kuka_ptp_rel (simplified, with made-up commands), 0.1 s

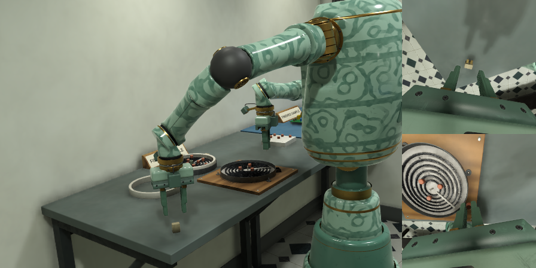R joints 46 27 -72 114 92 -124 113, 330 -87 96, -1 -1 -100, 13 -99 1, 11. L joints 83 76 -118 93 100 -60 -9, 363 490 67, 1 0 -100, -71 -70 -1, 40. Torso joints 409. Base. Camera -312 1421 551, 51 -83 -23, -86 -51 -7

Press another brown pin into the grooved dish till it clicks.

R: PTP_REL {A1 0.50, A2 -3.64, A3 -1.45, A4 -2.38, A5 -0.51, A6 -0.14, A7 1.74}
R: GRIP(0.2)
